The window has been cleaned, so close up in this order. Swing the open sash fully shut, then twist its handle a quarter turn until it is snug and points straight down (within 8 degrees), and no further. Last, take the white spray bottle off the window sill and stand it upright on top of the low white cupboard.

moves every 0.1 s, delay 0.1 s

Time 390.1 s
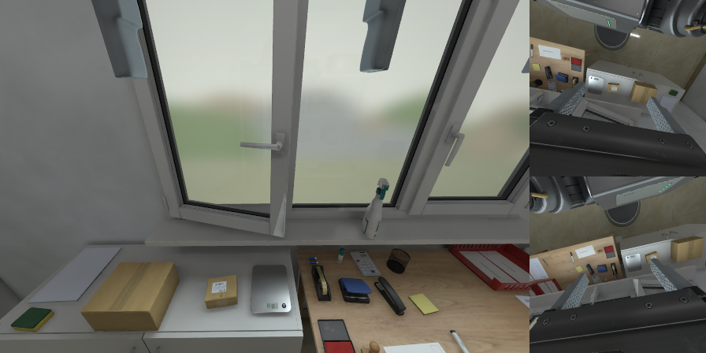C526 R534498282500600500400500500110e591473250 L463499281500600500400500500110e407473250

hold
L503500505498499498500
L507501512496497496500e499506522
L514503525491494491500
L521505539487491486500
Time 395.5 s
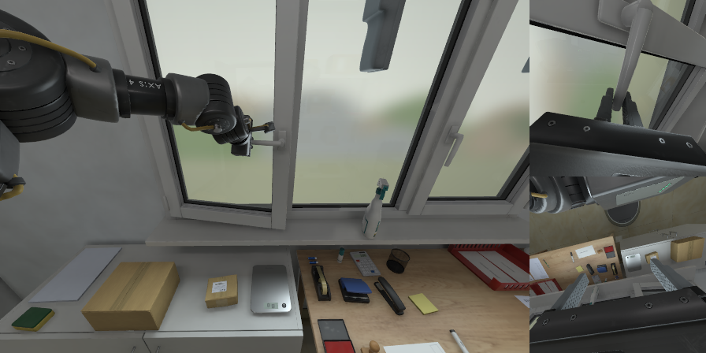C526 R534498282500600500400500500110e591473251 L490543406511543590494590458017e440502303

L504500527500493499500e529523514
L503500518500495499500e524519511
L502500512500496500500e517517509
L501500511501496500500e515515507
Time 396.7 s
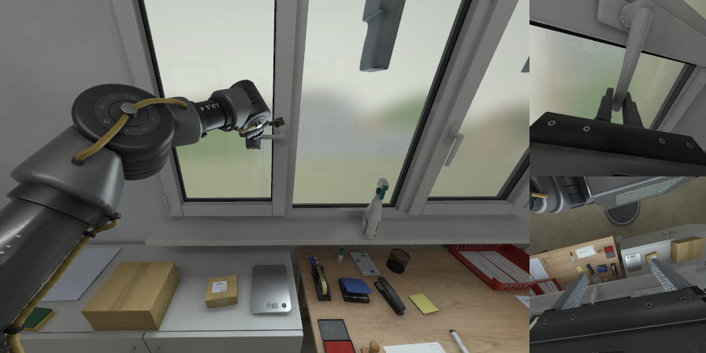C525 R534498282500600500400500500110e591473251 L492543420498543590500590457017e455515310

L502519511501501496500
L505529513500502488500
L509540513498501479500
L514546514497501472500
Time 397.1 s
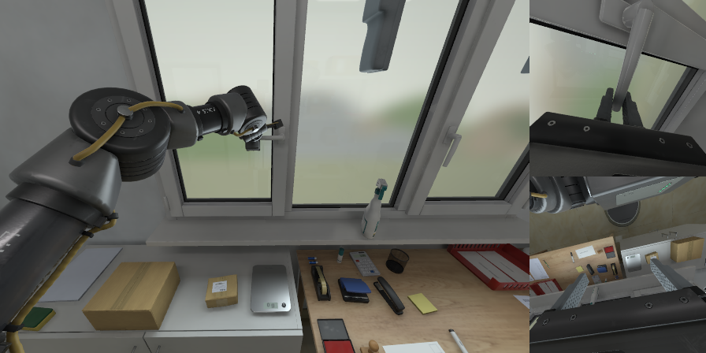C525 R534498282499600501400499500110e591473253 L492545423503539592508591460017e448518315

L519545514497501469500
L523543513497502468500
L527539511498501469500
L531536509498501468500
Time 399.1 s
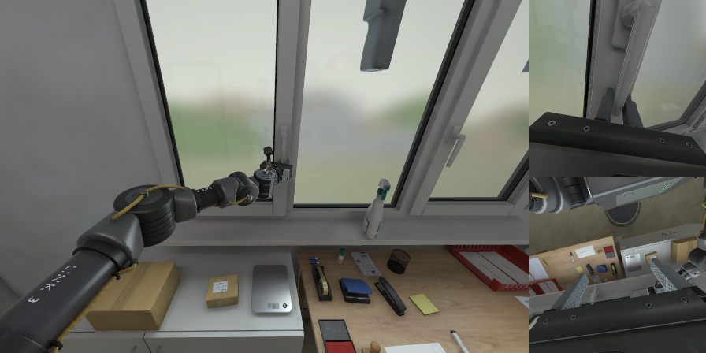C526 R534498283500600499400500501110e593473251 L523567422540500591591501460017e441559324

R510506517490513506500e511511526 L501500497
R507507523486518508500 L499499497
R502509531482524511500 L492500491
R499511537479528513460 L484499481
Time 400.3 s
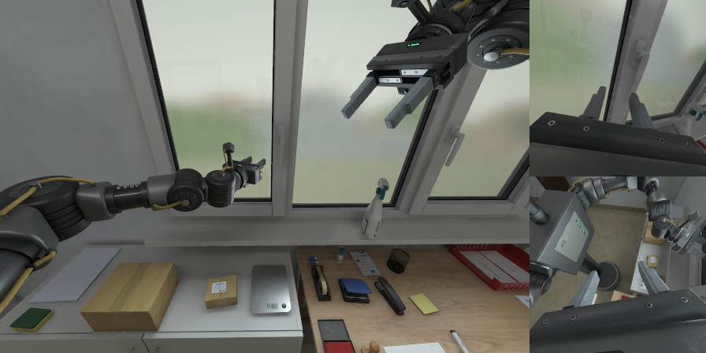C526 R543514326431570480470498595070e614492271 L490554394540500592592501460042e396549314

R527526548492538503500 L456476474e456485473
R533530550494539500500 L461479477
R539533551494540498500 L471484483
R542534551494540496500e512508499 L481489489
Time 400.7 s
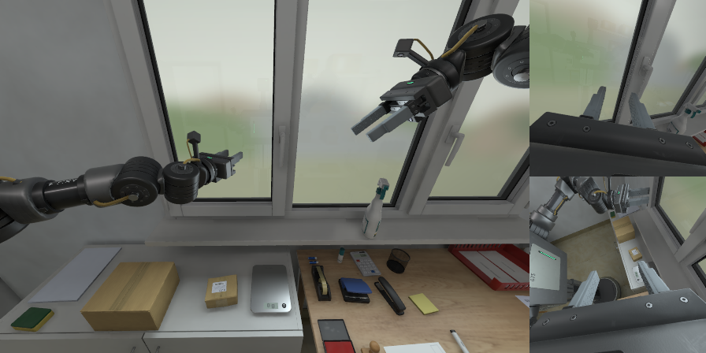C526 R555525346427567511522509597070e620494267 L474545385540500592592501460042e381544305

R544534551494539495500e511512506 L490495495
R546534549495539495500e509514512
R547534547495539494500e505516516
R548534545495539494500e502518521
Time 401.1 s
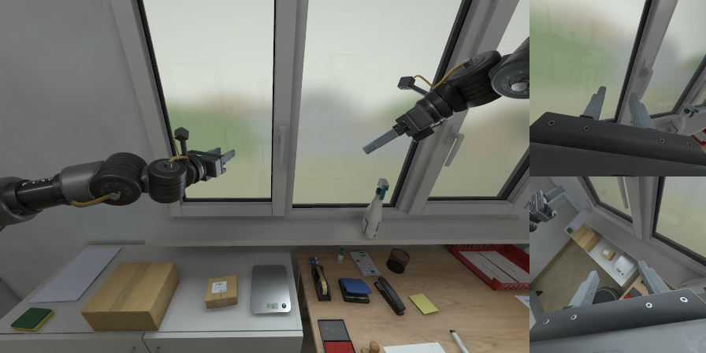C526 R574540366445573540570514570070e624500271 L472544383540500592591501460042e378543303

R549534542495538494500e499520527
R549534541495538493500e496522530
R551535540496540493500e492523534
R551537538496541493500e485519534
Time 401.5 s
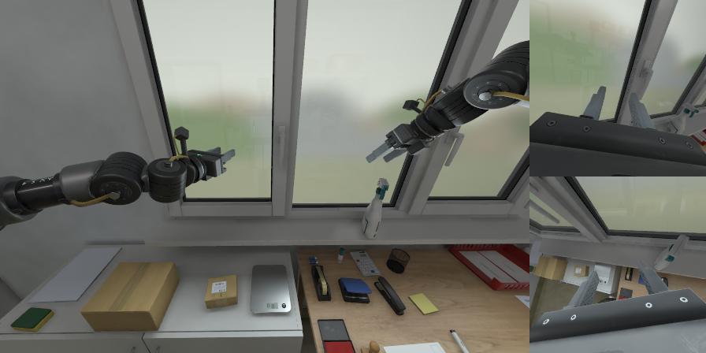C526 R594554382478580555597511523070e623509283 L472544383540500592592501460042e378543303

R548535534498539493500e480516532
R545533530499537493500e476517533
R536527522500530494500e479516528
R526519515500522496500
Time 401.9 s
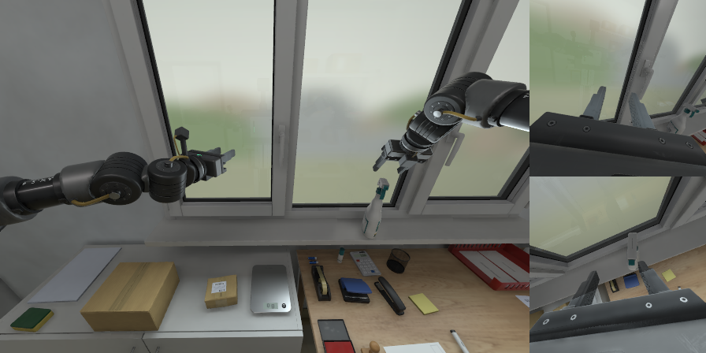C526 R613568393512583555597503474070e615516295 L472544383540500592592501460042e379543303

R517512509500514497500
R511508505500509498500
R504503503501505498500
R501501501 L500500499
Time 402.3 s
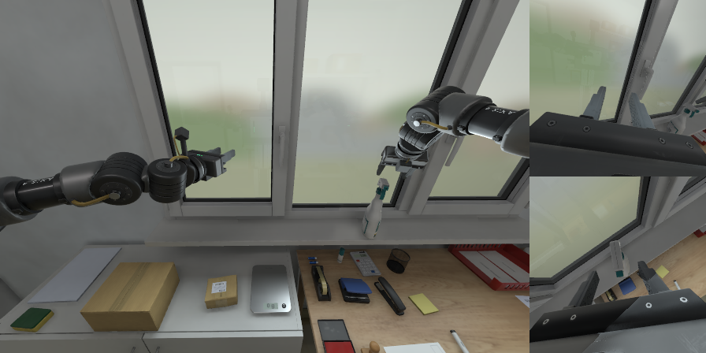C526 R618572396523582552592500460070e611518300 L472544383540500592592501460042e378543303

hold
hold
hold
R502508506
R503517512
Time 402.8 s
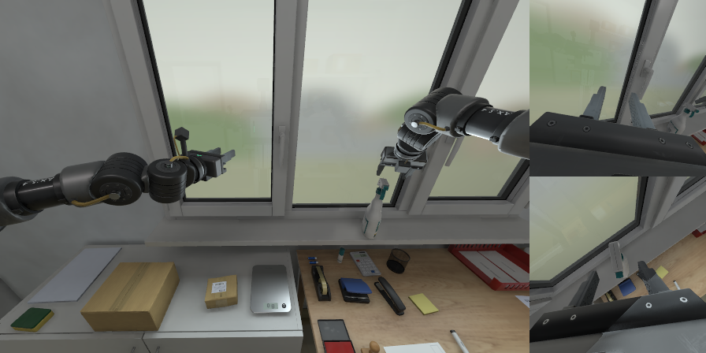C526 R618573397524582553591500459070e611519300 L472544383540500592592501460042e378543303

R505527518
R506530520
R508530520
R507525517
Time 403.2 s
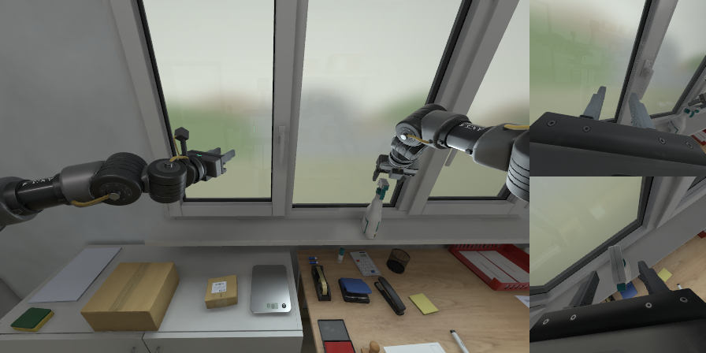C526 R621584404523582552591500459070e607527306 L472545383540500592592501460042e378543303

R506519513
R504514509
R502508505
hold
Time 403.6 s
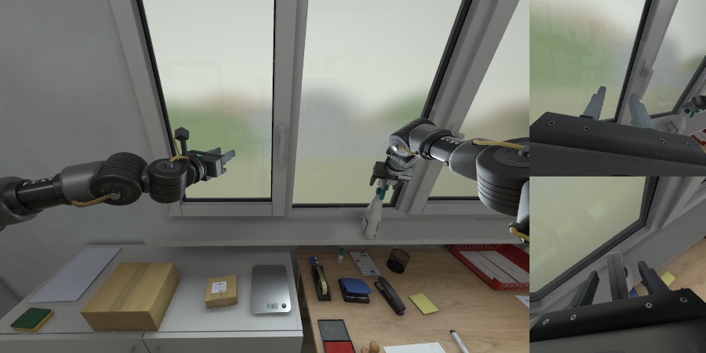C526 R623590408523582552591500460070e604533310 L472545383540500592592501460042e378543303

hold
R500499499500500500460
R500499499500500500460
R500499500500500500460
hold
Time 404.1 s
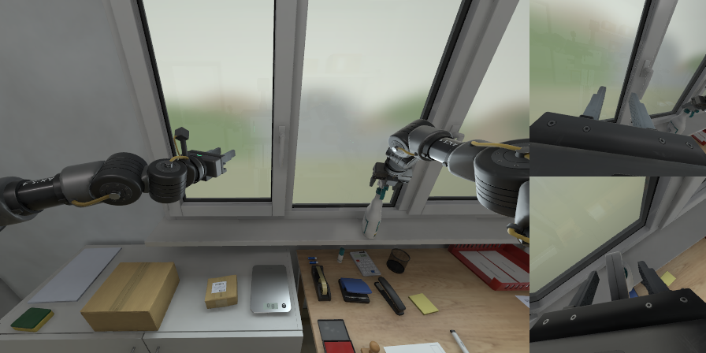C526 R623590408523582552591500460062e604533310 L472544383540500592592501460042e378543303

R500500500500500500460
R500500500500500500460
hold
hold
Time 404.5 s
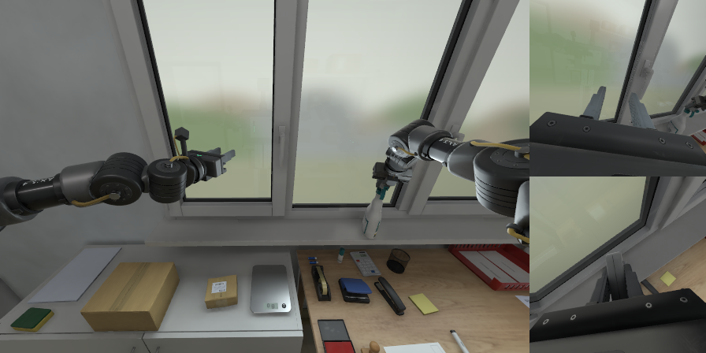C526 R623590409523582552591500460024e604533310 L472545383540500592592501460042e378543303

R500499499
R500493499
R500485498
R500477494
R499473489
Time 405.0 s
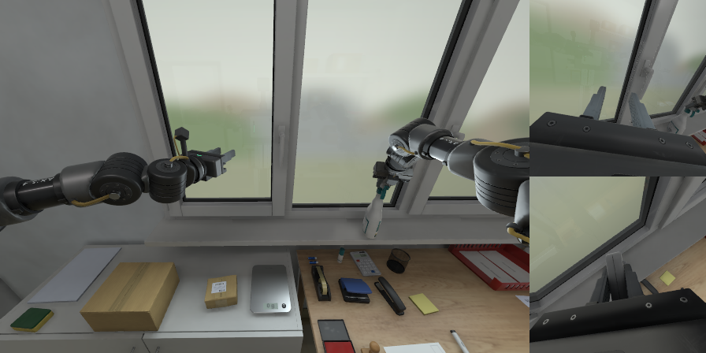C526 R623588408523583551591500460024e603530309 L472545383540501592592501460042e378543302

R498476486
R498482487
hold
hold
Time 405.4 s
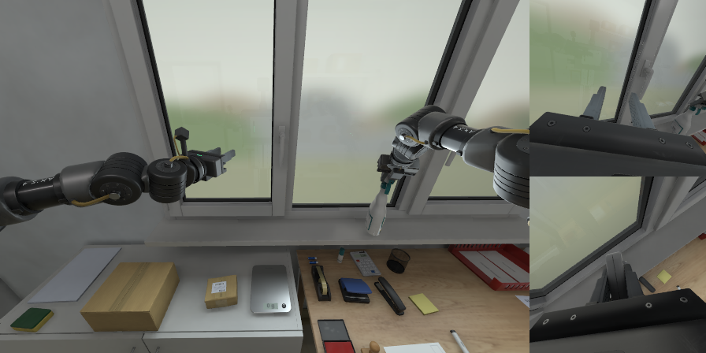C526 R622581404523582552591500460024e606526306 L472544383540500592592501460042e378543303

R500498500
hold
hold
hold
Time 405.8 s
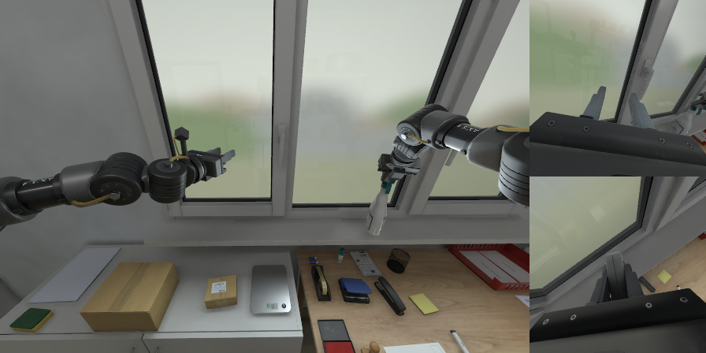C526 R623581404523582552591500460024e606526305 L472545383540501592592501460042e378543302

hold
R499496497
R498495497
hold
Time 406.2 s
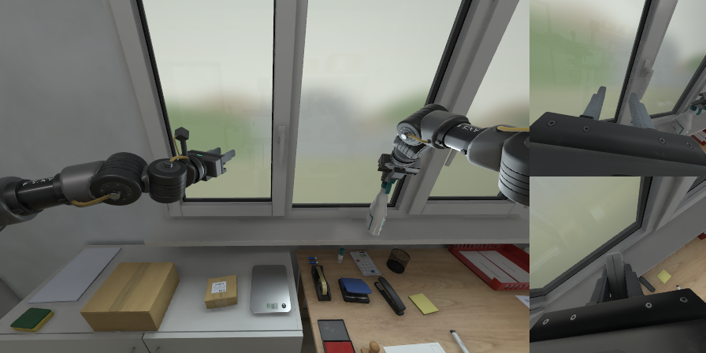C526 R623581404523582552591500460024e607526305 L472545383540501592592501460042e378543303

hold
hold
R493497489501496500500e517500491
R485497479501492500500e530496481
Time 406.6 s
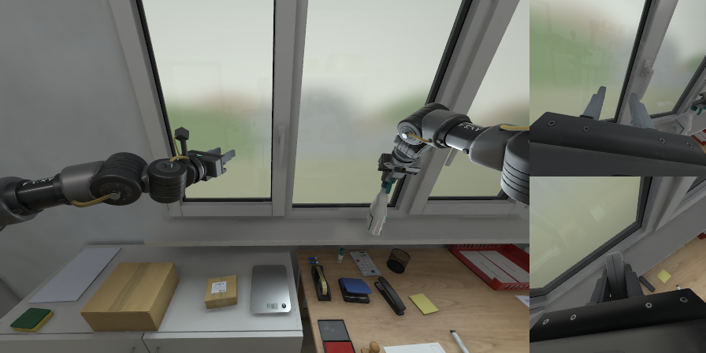C526 R622580403523582552592500460024e609526304 L472545383540501592592501460042e378543303

R475496464500487501500e541493469
R467495453500483501500e542492464
R460497445500479501500e542496462
R454498444500476500500e536498464
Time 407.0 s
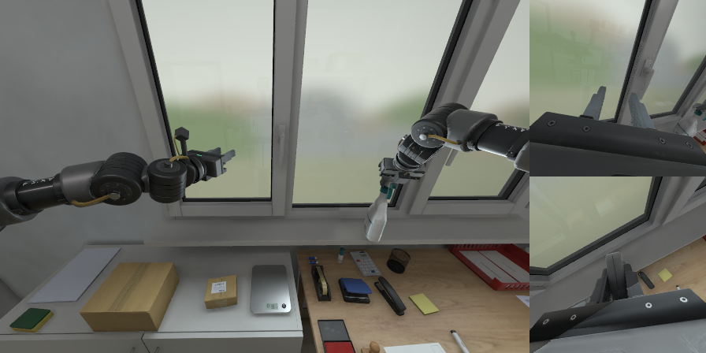C526 R612580389513582556598500478024e625523291 L472545383540501591591501460042e378543302

R446502450500475500500e526501474
R439506459500475500500e515502485
R433511471500475501500e503503499
R430515480499475500500e492502510
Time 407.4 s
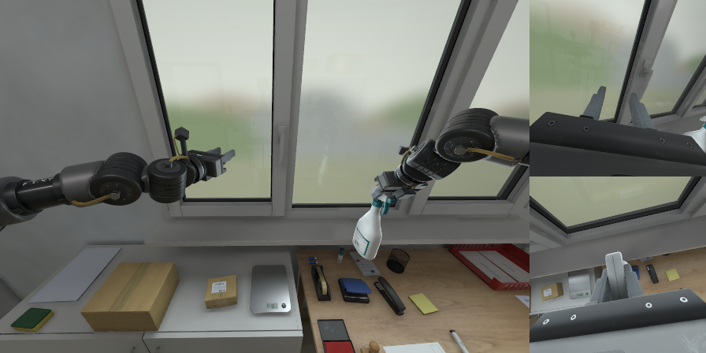C526 R590583372494582557599500511024e632524284 L472545383540500592591501460042e378543303

R428517485500475500500e485503518
R428517486500476500500e480503522
R428516486500477500500e477504525
R428516486500476500500e471504528
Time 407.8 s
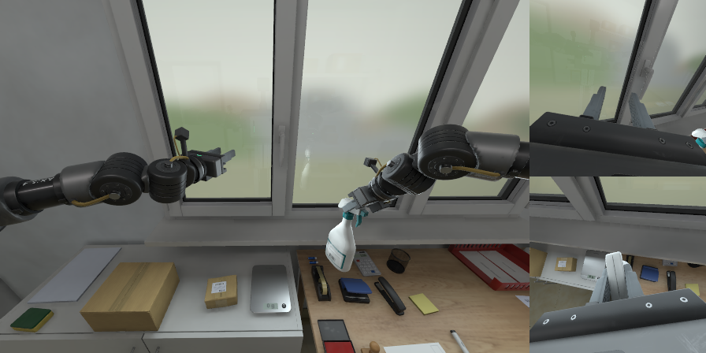C526 R563590366475582552590500543024e626526292 L472545383540501592592501460042e378543302

R428516486500476500500e469505528
R429517486500476500500e466506528
R431516486500477500500e463507528
R430516486500477500500e459508528
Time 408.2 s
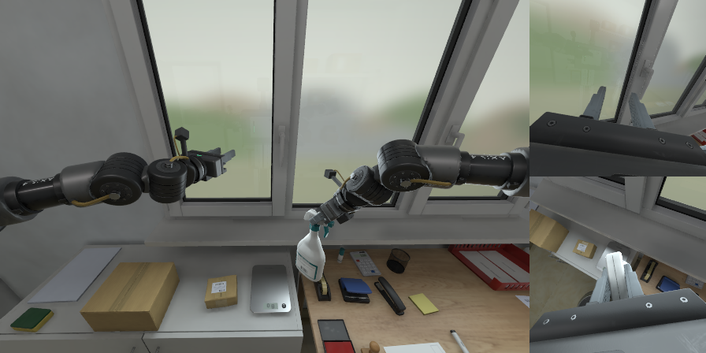C526 R535597361460582542572500569024e613528303 L472545383540501592592501460042e378543303

R430516485500476500500e454511528
R431516485500476500500e452512526
R432516485500477500500e450511523
R431517485500477500500e446512521
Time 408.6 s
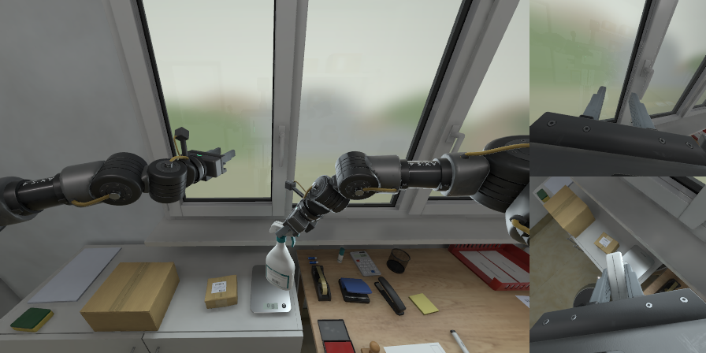C526 R507605356449582527546500589024e595533314 L472545383540500592592501460042e378543303

R433517486500477500500e444514518
R434520486500477500500e442517515
R440528487500480501500e443522512
R448539488500482501500e448528509
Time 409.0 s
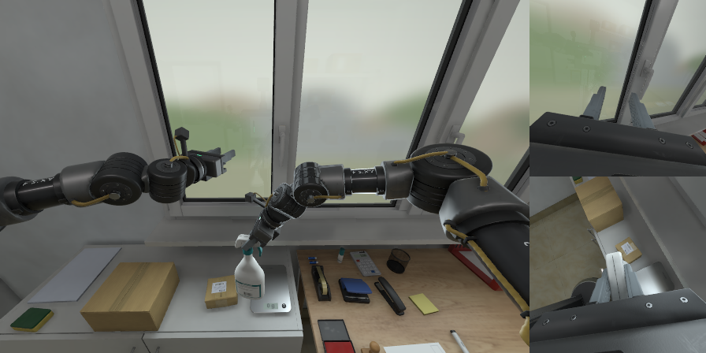C526 R480613351444582509516500599024e572540321 L472545383540500592592501460042e379543303

R465550491500487500500
R481556495500493499500
R494552498
R500540499500499500500
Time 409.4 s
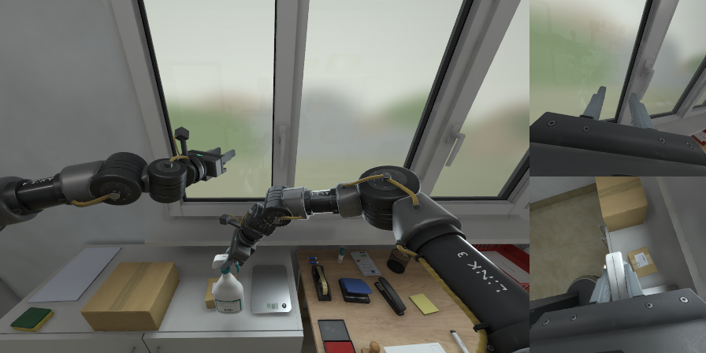C526 R467634348443582500500500600024e560555323 L472545383540500592592501460042e379543303

R503528499
R502519499
R501513499
R501510499
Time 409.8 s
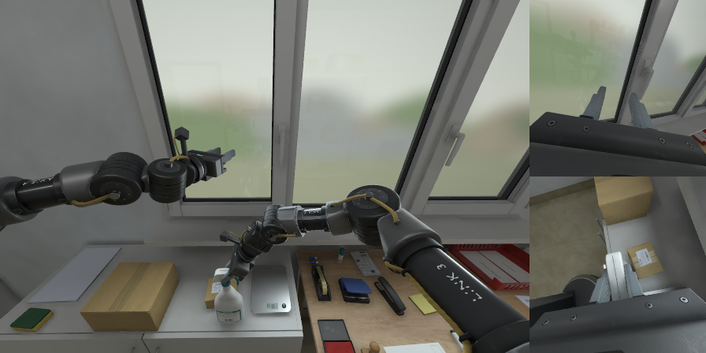C526 R466645348443582500500500600024e558562323 L472545383540500592592501460042e378543303

R501505498
R501500499
hold
hold
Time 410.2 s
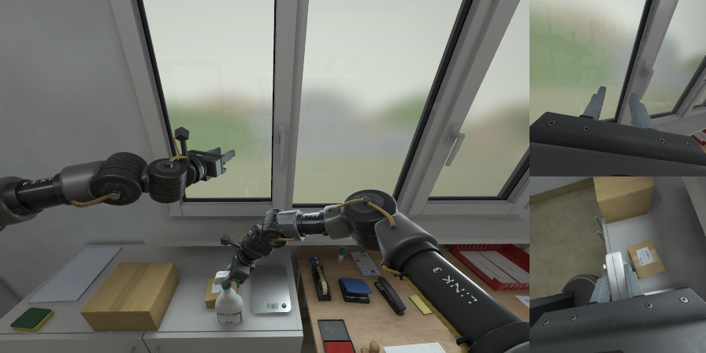C526 R467648348442582500500500600024e558563323 L472545383540500592592501460042e378543303

hold
R500500499500500500540
R500498498500500500540
R500497498500500500540
R501497499500500500538
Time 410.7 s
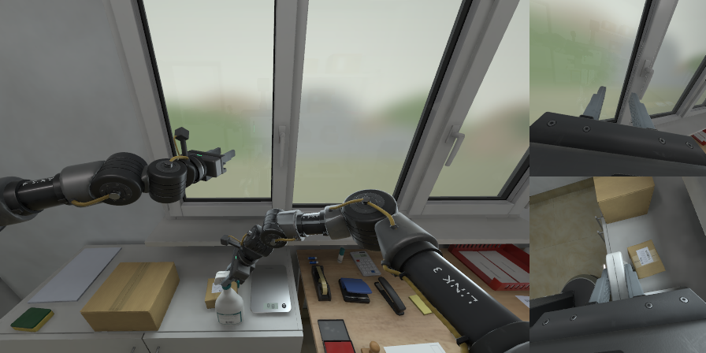C526 R466647348442582500500499600039e558563323 L472545383540500592592501460042e379543303

R505492499
R512483500
R521470500
R529462500
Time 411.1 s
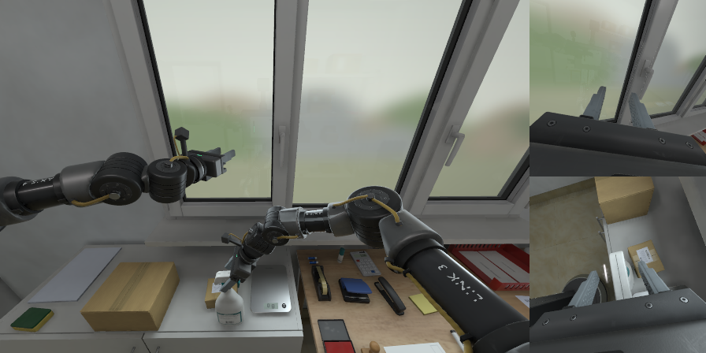C526 R470643348442582500500499600070e564558323 L472545383540500592592501460042e379543303

R530458500
R527461500
R519472499
R512482500
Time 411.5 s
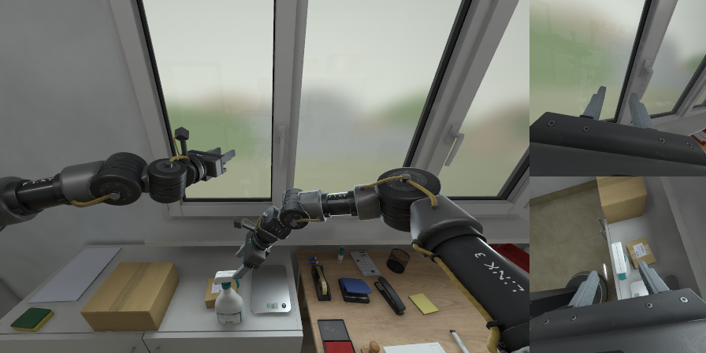C526 R480627348442582501500499600070e575547322 L472544383540500591591501460042e378543303

R506492500
hold
hold
hold
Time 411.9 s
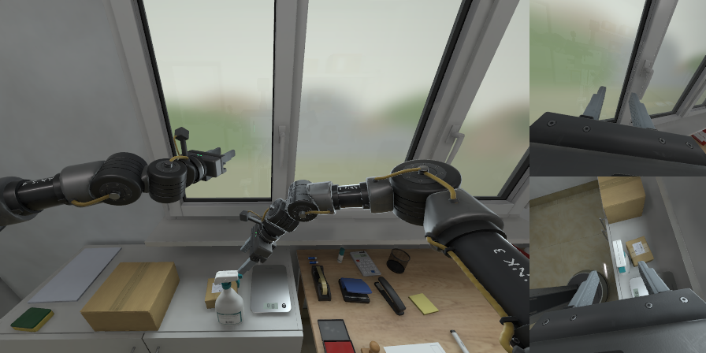C526 R483624348442582500500500600070e577545321 L472544383540500592592501460042e379543303

hold
hold
R500501501
R501502502
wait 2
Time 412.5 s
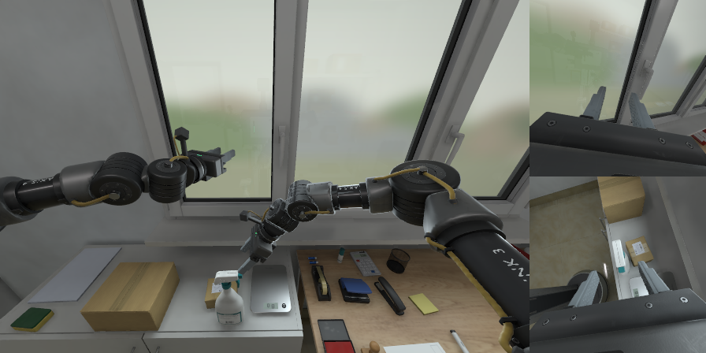C526 R483624348442582500500500600070e577546322 L472544383540500592592501460042e379543303

hold
hold
hold
hold
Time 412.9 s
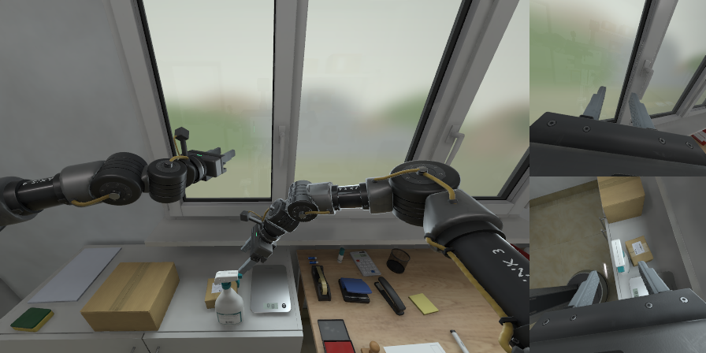C526 R483624348442582500500500600070e577546322 L472544383540500592592501460042e379543303

hold
hold
hold
hold
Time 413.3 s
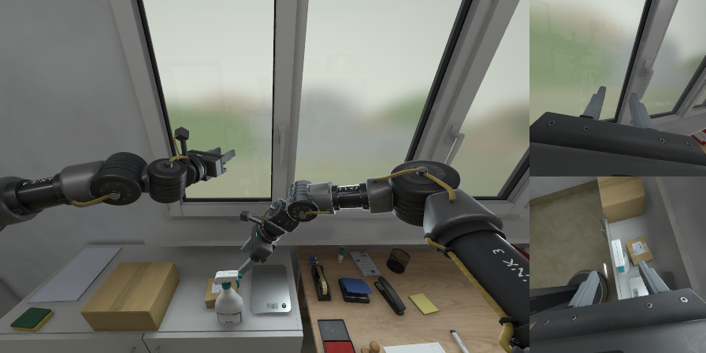C526 R483624348442582500500500600070e577546322 L472544383540500592592501460042e379543303

done
